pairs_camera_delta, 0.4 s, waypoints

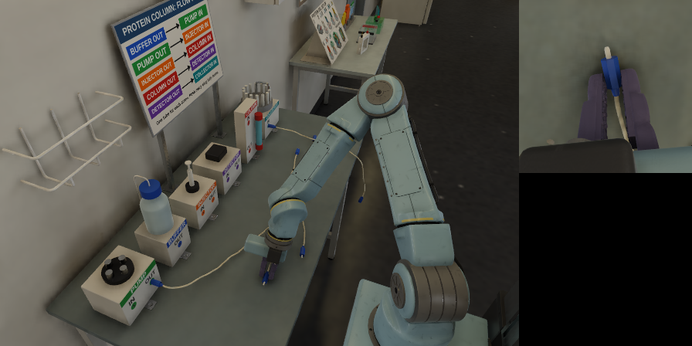R 26 258 945, -21 92 34, -96 -27 11, 13. Base. Camera 821, -2 -77 -64

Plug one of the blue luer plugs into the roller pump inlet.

position x=-1 y=+0 z=+1 grip=-13 | base forward=+0 left=+0 turn_left=+0.0
